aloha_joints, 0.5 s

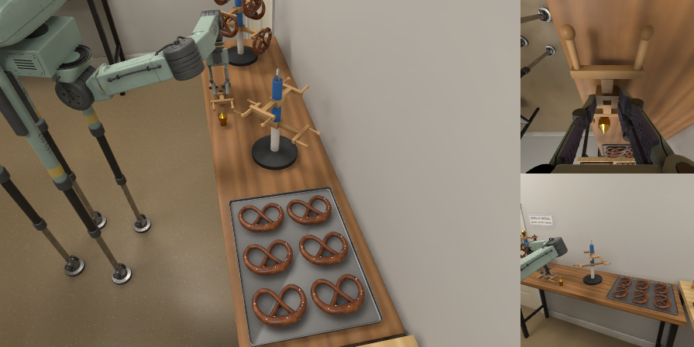R joints 4 109 -97 102 -78 106 -11, 601 263 59, 14 -43 -89, 96 29 1, 33. Torso joints 603. Base. Camera 895 -870 871, -8 66 -74, 99 12 0
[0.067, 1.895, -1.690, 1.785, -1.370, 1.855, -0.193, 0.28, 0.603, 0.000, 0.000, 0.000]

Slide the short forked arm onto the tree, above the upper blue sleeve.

[0.392, 1.994, -1.368, 1.912, -1.363, 1.795, -0.563, 0.20, 0.603, 0.000, 0.000, 0.000]
